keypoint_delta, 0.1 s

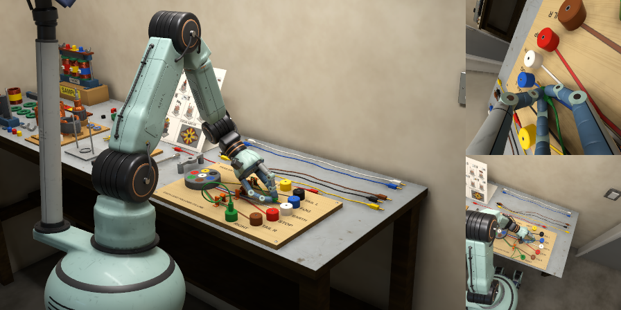R 75 749 1508, 58 64 -50, -48 76 43, 5, tips 0 -8 145, 12 4 146, -10 4 147. Base. Camera 782, -2 38 92, 100 5 0

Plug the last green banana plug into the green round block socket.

R499489497502500503507493498t500506497i483497492m517495491 B500500500
